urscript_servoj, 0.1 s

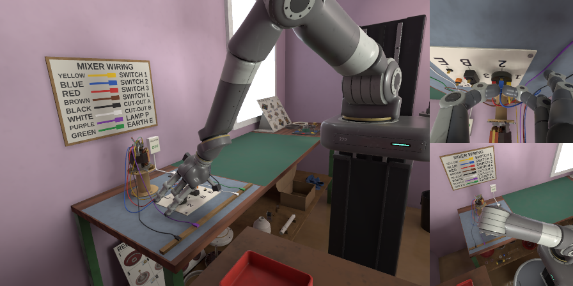R joints 11 58 -41 119 -17 -13 -9, 370 -494 44, 3 -59 -80, 100 6 -1, 3, tips 0 -15 158, 30 94 176, 0 12 160, -30 94 176. Torso joints 790. Base. Camera 865 135 424, -71 -66 -25, -67 74 -7
servoj([0.1891, 1.0036, -0.7241, 2.0729, -0.3018, -0.2276, -0.1575])
rq_move(250)
set_thumb([0.000, -0.015, 0.158])
set_index([0.030, 0.094, 0.176])
set_middle([0.000, 0.012, 0.160])
set_ring([-0.030, 0.094, 0.176])
set_torso([0.790])
set_base([0.000, 0.000, 0.0000])

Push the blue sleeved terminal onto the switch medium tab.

servoj([0.4140, 0.8761, -0.5241, 2.0190, -0.4974, -0.0645, -0.2268])
rq_move(255)
set_thumb([0.000, -0.006, 0.153])
set_middle([0.000, 0.000, 0.154])
set_base([0.000, 0.000, -0.0001])
